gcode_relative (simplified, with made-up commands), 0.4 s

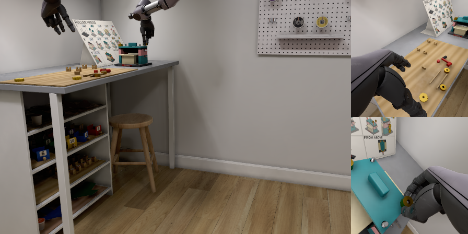R 362 -498 933, 0 1 -100, 55 -83 -1, 19, tips 14 28 124, 22 63 125, 5 62 125, -12 42 56, -28 39 52. L 160 200 1010, -12 -41 -91, -98 22 3, 96, tips 15 10 124, 26 -104 125, 5 -104 126, -11 -40 66, -27 -38 59. Base. Camera -1015 1070 998, 58 -78 -24, -81 -59 -1

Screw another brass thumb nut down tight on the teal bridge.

T1 G91 G1 X0.0 Y0.1 Z-0.2 A0.0 B0.2 C-45.9 S4.3
